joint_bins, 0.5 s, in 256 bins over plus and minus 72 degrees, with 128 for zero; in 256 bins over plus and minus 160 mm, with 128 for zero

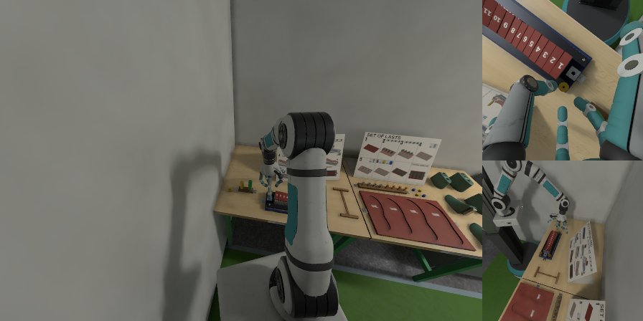R joints 10 33 103 -11 56 -51, 530 -125 918, -22 -12 -97, 65 72 -24, 41, tips 0 -28 146, 111 -36 129, 17 23 147, -17 23 147, -112 -36 130. Torso joints 683. Base. Camera 23 168 1634, 70 -16 -69, -23 -97 0

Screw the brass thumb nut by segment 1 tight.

128 131 129 126 123 44 66 128 128 128 128 128 128 128 128 128 128 128 128 128 128 128 128 128 128 128
